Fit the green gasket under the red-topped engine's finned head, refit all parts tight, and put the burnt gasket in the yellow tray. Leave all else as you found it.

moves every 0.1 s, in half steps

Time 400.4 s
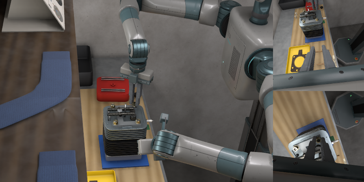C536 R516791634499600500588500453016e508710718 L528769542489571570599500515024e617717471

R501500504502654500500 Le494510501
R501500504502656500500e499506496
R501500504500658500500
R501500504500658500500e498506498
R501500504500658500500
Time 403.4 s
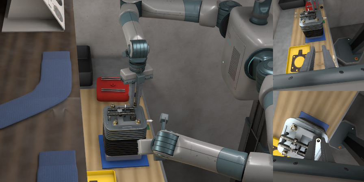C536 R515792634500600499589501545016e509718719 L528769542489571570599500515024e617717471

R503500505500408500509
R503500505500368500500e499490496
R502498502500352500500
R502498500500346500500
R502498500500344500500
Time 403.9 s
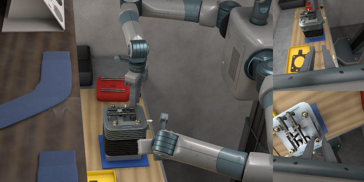C536 R516792634500600500534500594025e509717719 L528769542489571570599500515024e617718471

R502498500498344500500e499490494
R502498502498344500500
R502498502498344500500
R503498505498344500500
R504498503500344500500e498492498
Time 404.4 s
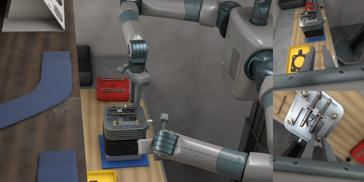C536 R516792634501600500436500577025e509715719 L528769542489571570599500515024e617718471

R502498502500344500500
R502498502500344500500e497484493
R502498502498344500500
R502498502498344500500
R502498502498344500500
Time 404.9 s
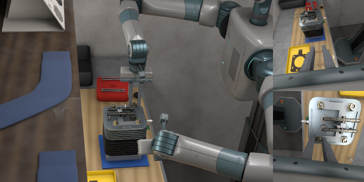C536 R516792634501600500401501483025e508713718 L528769542489571570599500515024e617718471

R502498502500346500500e499494496
R502500502500346500500
R502498502500344500500
R502498502500344500500e498494498
R502498502498344500500
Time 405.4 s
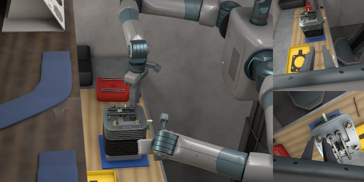C536 R516792634500600501455501411025e508712718 L528769542489571570599500515024e617718471

R502498502498344500500
R504500503498344500500e500490498
R504500503500344500500
R502498502500348500500
R502498502500382500500
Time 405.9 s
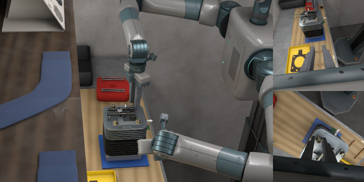C536 R516792634500600500562500422025e508710718 L528769542489571570599500515024e617718471

R502498502500430500475
R501498504500504502500
R501498504500572502500
R501498504500620500500e500504500
R501498504500644500500
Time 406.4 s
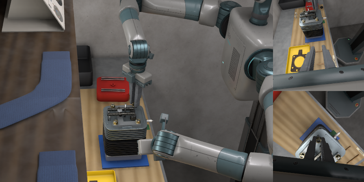C536 R516792634500600500569500428016e508710718 L528769542489571570599500515024e617718471

R501498504500654500500
R501498504500656500500
R501498504500658500500e500506500
R501498506502658500500
R501498506502658500500
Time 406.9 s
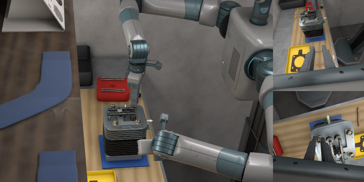C536 R516792634500600500466500406016e508712718 L528769542489571570599500515024e617718471

R501498506502658500500
R501498506502658500500
R501498506502658500500e498504498
R503498507500658500500
R503498507500658500500
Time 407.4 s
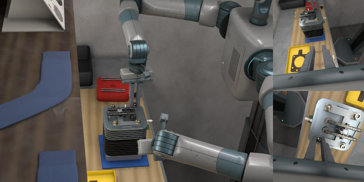C536 R516792634500600500402500482016e508713718 L528769542489571570599500515024e617718471

R503498507500658498500
R503498507500658498500
R503498507500658498500e500506498
R503498507502658498500
R505498507502658498500
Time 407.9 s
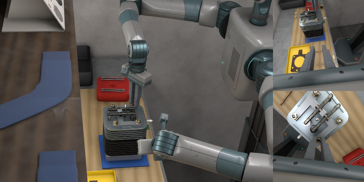C536 R515792634500600499435500576016e509715719 L528769542489571570599500515024e617718471

R505498507500658498500
R505498507500658498500
R505498507500658498500e501508496
R505498505500658498500
R505498505500658498500
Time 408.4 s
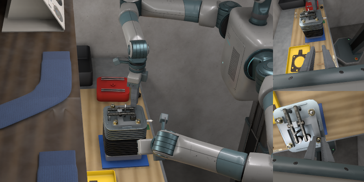C536 R515792634500600499533501594016e509716719 L528769542489571570599500515024e617718471

R505498505500656498500
R503498505500628498500
R503498505500584498500
hold
hold
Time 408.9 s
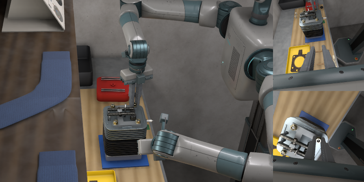C536 R515792634500600499589501546016e509719719 L528769542489571570599500515024e617717471

hold
hold
R503498505500494500510
R503498505500454500509
R504498503500410500500e498488498
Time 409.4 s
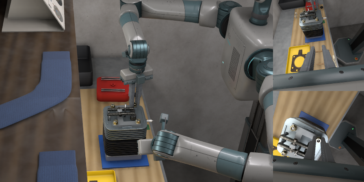C536 R515792634500600499588501548016e509719720 L528769542489571570599500515024e617718471

R504498503500372500500
R504498503500354500500
R503498505500346500500
R504498503500344500500
R502498502500344500500e498490498
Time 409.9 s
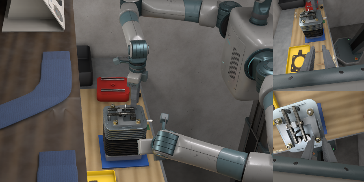C536 R516792634500600500515500599025e509717719 L528769542489571570599500515024e617718471

R502500502500344500500
R502498502498344500500
R502498502498344500500e499486494
R502498502498344500500
R502498502498344500500
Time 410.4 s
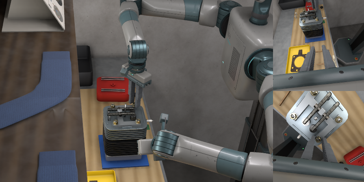C536 R516792634501600500422500563025e509714719 L528769542489571570599500515024e617717471

R504498503500344500500
R504498503500344500500
R502498502500344500500e498494498
R502498502498344500500
R502498502498344500500e498492498
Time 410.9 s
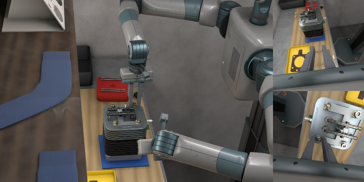C536 R516792634500600501406501465025e508713718 L528769542489571570599500515024e617718471

R502498502498344500500
R502498502500344500500
R502500502500344500500e499492494
R502500502500344500500
R502498502500344500500
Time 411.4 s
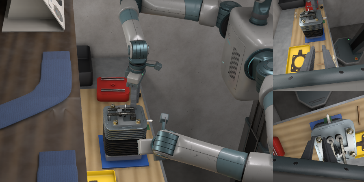C536 R516792634500600501483501401025e508711718 L528769542489571570599500515024e617718471

R502498502498344500500e500488500
R502498502498344500500
R502498502498348500500
R504498503500382500500
R502498502500430502475
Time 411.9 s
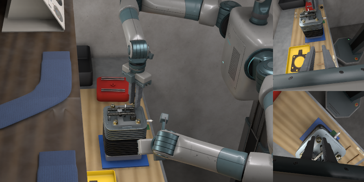C536 R516792634500600500574500433025e508710718 L528769542489571570599500515024e617717471

R502498502500504502500
R502500502500572500500
R501500504500620500500
R501500504500644500500e500508500
R501500504500652500500
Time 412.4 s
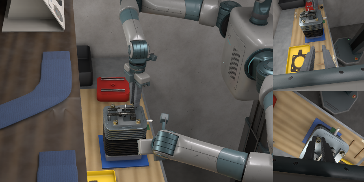C536 R516792634500600500544500410019e508711718 L528769542489571570599500515024e617717471

R501500504502654500500
R501500504502656500500
R501500506502656500500e498506498
R501500506500656500500
R501500506502656500500
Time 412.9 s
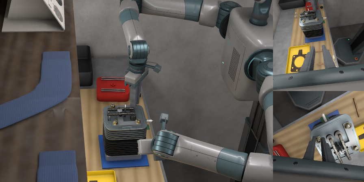C536 R516792634500600500446500416019e508712718 L528769542489571570599500515024e617718471

R501500506502656500500e498504498
R501500506502656500500
R501500506502656500500
R503500507500656498500
R503500507500656498500
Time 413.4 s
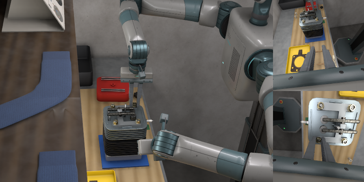C536 R515792634500600500400500504019e508714718 L528769542489571570599500515024e617718471

R503500507500656498500e500506500
R503500507502656498500 Le494500501
R505500507502658498500
R505500507502658498500
R505500507500656500500
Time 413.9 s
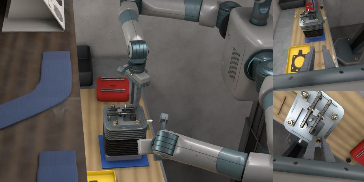C536 R515792634500600499453501588019e508714719 L528769542489571570599500515024e617718471

R505500507500656500500
R505500507500656498500
R505500505500656498500
R505500505500656498500
R505500505500656498500e500512498
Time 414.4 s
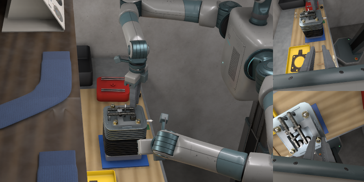C536 R515792634499600499552501585019e509718719 L528769542489571570599500515024e617718471

R503500505500628498500
R503500505500582498500
hold
hold
hold
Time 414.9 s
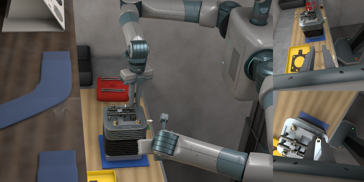C536 R515792634500600499590501544019e509718719 L528769542489571570599500515024e617718471

hold
R504498503500494500510
R504498503500454500507
R504498503500408500500
R502498502500370500500
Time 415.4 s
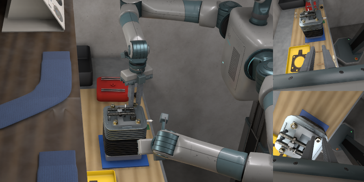C536 R516793634500600499581500559026e509718719 L528769542489571570599500515024e617718471

R502498502500352500500e499488496
R502498502500346500500
R502498502500344500500
R502498502498344500500
R502498502498342500500e499486496
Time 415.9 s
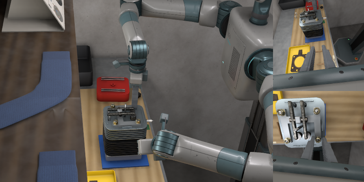C536 R516793634501600500493500600026e509716719 L528769542489571570599500515024e617717471

R502498502498342500500
R502498502498342500500
R504498503498342500500
R504498503498344500500e499490494
R504500503500344500500
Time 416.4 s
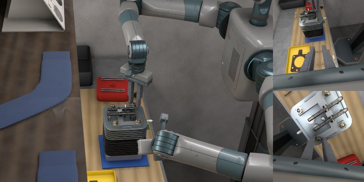C536 R516793634501600500410501544026e508714719 L528769542489571570599500515024e617718471

R502498502500342502500
R502498502500342500500
R502498502498342500500e498494498
R502498502498342500500
R502498502498342500500
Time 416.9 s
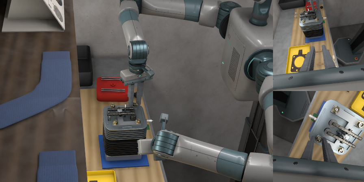C536 R516792634500600501417501444026e508712718 L528769542489571570599500515024e617718471

R501498504500342500500
R502498502500344500500e499492494
R502498502500344500500
R502500502500344500500
R502500502500342500500e499492496
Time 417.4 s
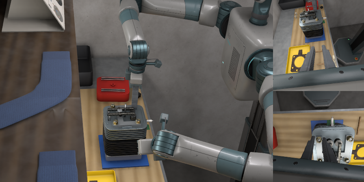C536 R516792634500600501507501400026e508711718 L528769542489571570599500515024e617718471

R502498502498342500500 Le494502501
R502498502498342500500
R504500503498342500500e500492498
R502498502500344500500
R502498502500376502500
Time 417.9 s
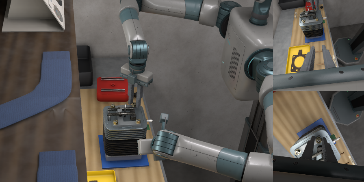C536 R516793634500600500590500457026e508710718 L528769542489571570599500515024e617718471

R502498502500424502475
R502498502500496500500
R502498502500566500500
R502498502500616500500
R502498502500644500500e498508498
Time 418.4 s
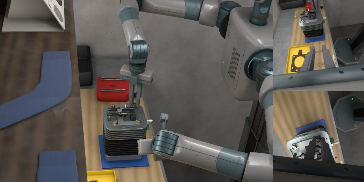C536 R516793634500600500592500461016e508710718 L528769542489571570599500515024e617718471

R501498504500654500500 Le494502501
R501498504500656500500e500502500
R501498504500658500500
R501498504500658500500
R501498504502658500500
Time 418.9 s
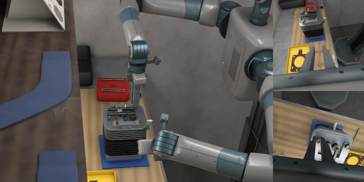C536 R516793634500600500513500401016e508711718 L528769542489571570599500515024e617718471

R501498504502658500500
R501498506502658500500e498508498
R501498506500658500500
R501498506500658500500
R501498506500658500500e500504500
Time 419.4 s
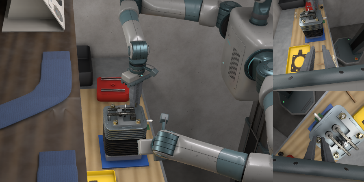C536 R516793634500600500421500439016e508713718 L528769542489571570599500515024e617718471

R501498506500658500500
R503498507500658498500
R503498507502658498500
R503498507502656498500
R503498507502656498500e500508502
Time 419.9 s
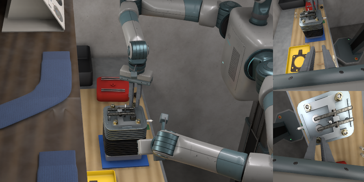C536 R515793634500600500408500539016e508715718 L528769542489571570599500515024e617718471

R503498507502658498500
R505498507500658500500
R505498507500658500500
R505498507500658498500e500506498
R505498507500658498500 Le494502501
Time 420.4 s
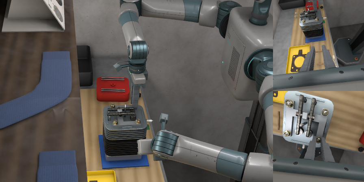C536 R515793634500600499488501599016e509717719 L528769542489571570599500515024e617718471

R505498505500658498500
R505498505500658498500
R505498505500658498500
R505498505500636498500
R503498505500592498500
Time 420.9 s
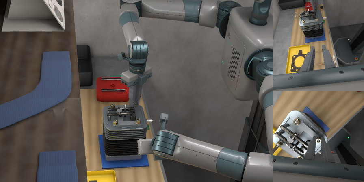C536 R515793634499600499579501561016e509718719 L528769542489571570599500515024e617718471

hold
hold
hold
hold
R504498503
hold
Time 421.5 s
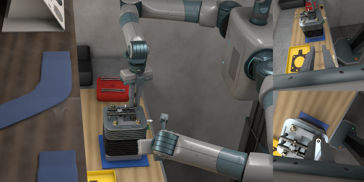C536 R515793634500600499590501543016e509719719 L528769542489571570599500515024e617718471

R504498503500480500510
R504498503500436500509
R504498503500392500500
R502498502500362500500
R502498502500350500500e498488498
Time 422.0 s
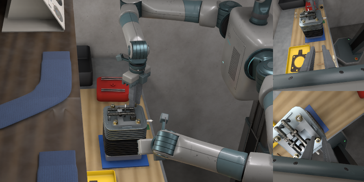C536 R516793634500600500555500583025e509718719 L528769542489571570599500515024e617718471

R502498502500346500500
R502498502500346500500
R502498502498346500500e499486494
R502498502498344500500
R504498503498344500500
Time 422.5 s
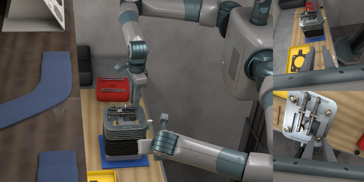C536 R516793634501600500457500590025e509716719 L528769542489571570599500515024e617718471

R504498503498344500500
R504498503500344500500
R502498502500344500500e498492498
R502498502500344500500
R502498502498344500500
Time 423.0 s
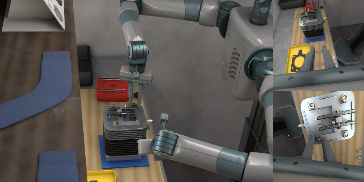C536 R516793634501600501400500508025e508714718 L528769542489571570599500515024e617718471

R502498502498344500500e498488498
R501498504498344500500
R501498504500344500500
R502498502500344500500
R502498502500344500500e499494494
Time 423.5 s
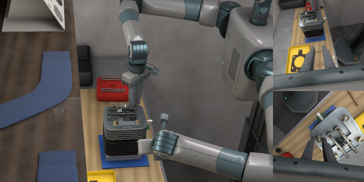C536 R516793634500600501442501418025e508712718 L528769542489571570599500515024e617718471

R502498502500344500500
R502500502498346500500e500492500
R502500502498346500500
R502498502498344500500
R502498502500344500500e499490494
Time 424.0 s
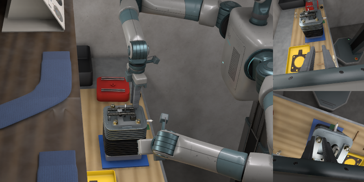C536 R515793634500600500541500409025e508711718 L528769542489571570599500515024e617718471

R502498502500358500500
R502498502500400502500
R504500503500458500475
R504498503500532500500
R501498504500592500500
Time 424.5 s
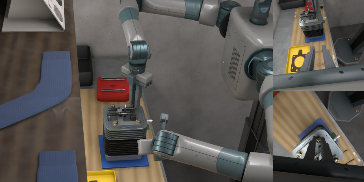C536 R516793634500600500574500433016e508710718 L528769542489571570599500515024e617717471

R501498504500632500500e500504500
R501498504500648500500
R501498504502654500500
R501498504502656500500
R501498504502658500500
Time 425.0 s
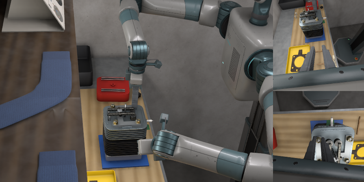C536 R516793634500600500486500401016e508711718 L528769542489571570599500515024e617718471

R501498506502658500500
R501498506500658500500e500506500
R501498506502656500500
R501498506502656500500
R503500507502656500500
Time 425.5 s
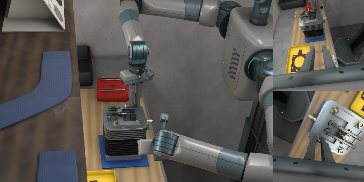C536 R516793634500600500407500462016e508713718 L528769542489571570599500515024e617718471

R503500507502658500500
R503500507502658500500e500510502
R503500507502658500500
R503500507502658500500
R503498507500642500500e500506498
